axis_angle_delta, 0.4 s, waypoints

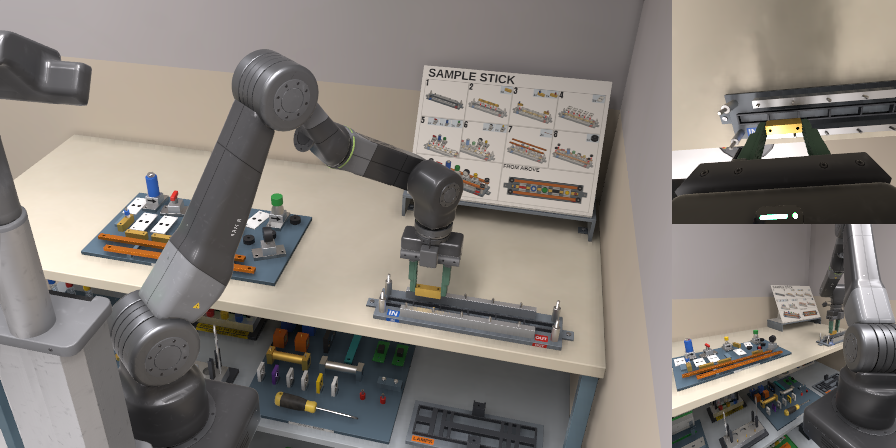R 428 -389 67, 0 0 -100, 0 -100 0, 49. Base. Camera -699 -518 933, 81 23 -54, 26 -96 -1

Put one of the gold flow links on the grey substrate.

position: 0.0 0.1 -1.7; gripper: 3.8
base: 0.0 0.0 0.0
